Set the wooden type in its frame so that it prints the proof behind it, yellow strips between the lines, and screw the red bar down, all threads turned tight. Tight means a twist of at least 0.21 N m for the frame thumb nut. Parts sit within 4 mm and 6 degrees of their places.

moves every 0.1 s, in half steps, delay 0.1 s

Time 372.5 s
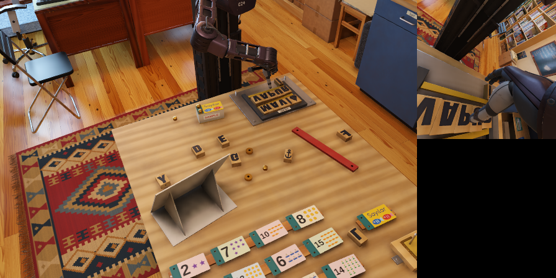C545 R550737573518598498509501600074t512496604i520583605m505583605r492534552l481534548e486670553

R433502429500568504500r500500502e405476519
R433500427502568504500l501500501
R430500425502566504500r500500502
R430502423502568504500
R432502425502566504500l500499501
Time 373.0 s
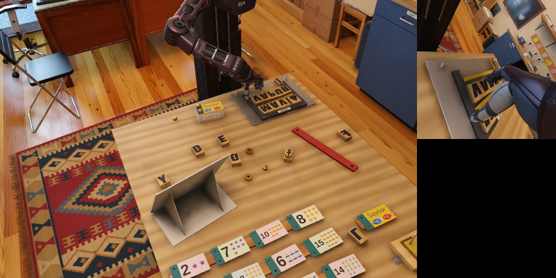C545 R530737552510599491567500574074t512496604i520583605m505583605r492534555l482533549e460665559

R430502425502568504500
R430502425504568502500
R432502425504566502500
R432502423504566502500
R432502425502568502500
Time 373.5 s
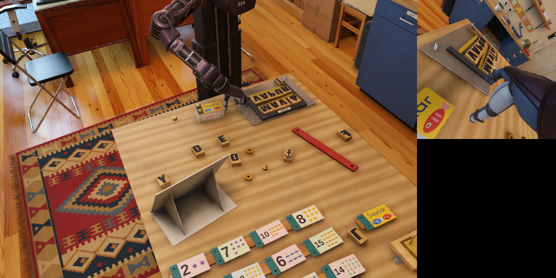C545 R511738531501600492598500520074t512496604i520583605m505583605r492534555l482533550e447662566

R430500423502568500500
R430500423504568500500
R432502425504566500500
R430502423502568500500e500492498
R430502423502568498500
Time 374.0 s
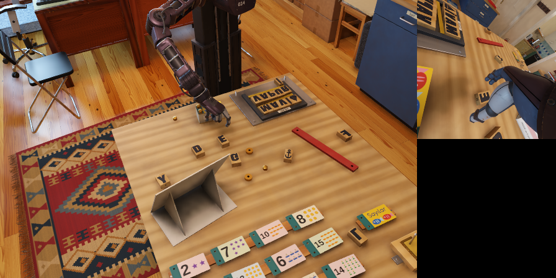C545 R491738510498600497590501457074t512496604i520583605m505583605r492534556l482533550e443661569

R432504425502566498500
R430518425502566498500
R437528430502562498500
R458540451500544500500
R480544473500524500500
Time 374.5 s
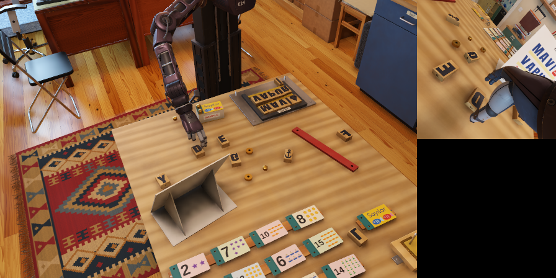C545 R473741490500600500550500413074t512496604i520583605m505583605r492534556l482533550e448663566

R493530490
hold
hold
hold
hold
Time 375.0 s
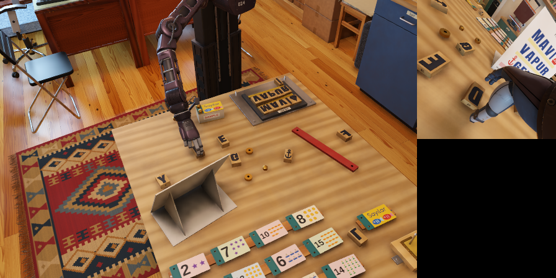C545 R471746488500600500544500410074t512496604i520583605m505583605r492534556l482533550e452668564

R510510503500498500500t500506500i500493500m500494500
R516518505500494500500t500512500i500487500m500488500
R514522505t500512500i500487500m500488500
R510522505t500511500i500494500m500489500
R506514504t500504500i500495500m500495500
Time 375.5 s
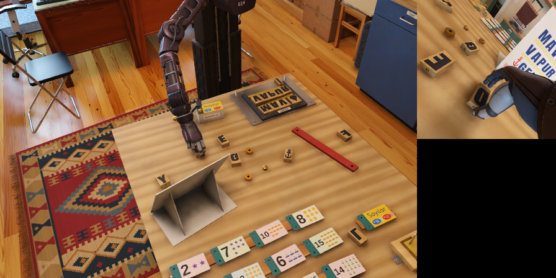C545 R474750488500600500547500412051t513507605i520570605m505572605r492534556l482533550e454670563

Rt500501500i500499500m500499500
Rt500505499i500496500m500498499r500500499l500500499
Rt501512499i499495500m500495499r500500497l501500498
Rt501516499i499493500m500493499
Rl501501498
Rt501516498i499491499m500492499r500500498l501500498
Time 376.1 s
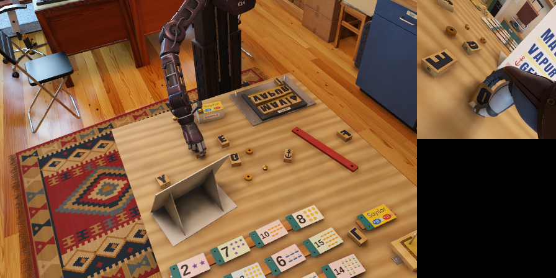C545 R474751488500600500547500412045t513511605i520569605m505569605r492534553l482533548e455671563

Rr500500498
R500496502r500500498l500500498
R502472502r500500498l500500498
R502446502e476452504
R500436504i500491499r500500498l500500498e474446504
R500442504
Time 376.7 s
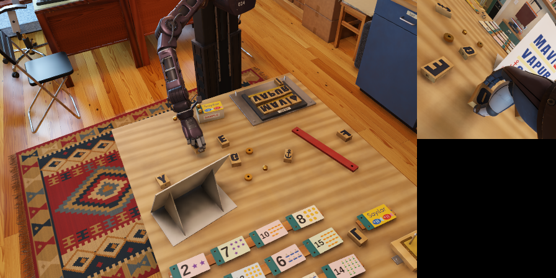C545 R474743488500600500547500412045t513510605i520568605m506568605r492533550l482533545e452666563

R500466502
R502490502r500501499l500501499
R502500502
hold
hold
